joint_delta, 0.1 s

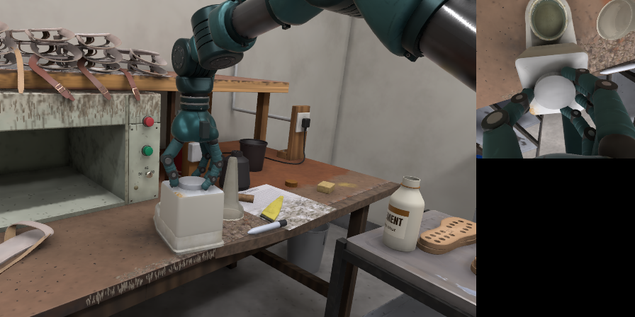R joints -41 52 63 4 65 100, 574 463 145, 1 -3 -100, 45 -89 3, 60, tips 0 -41 145, 35 16 147, 12 37 147, -12 38 147, -35 14 148. Camera -178 375 383, 97 -1 -24, 1 -100 8

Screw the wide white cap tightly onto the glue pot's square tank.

R500500500500500500499t500501500i500500499m500500500r500501500l500492499
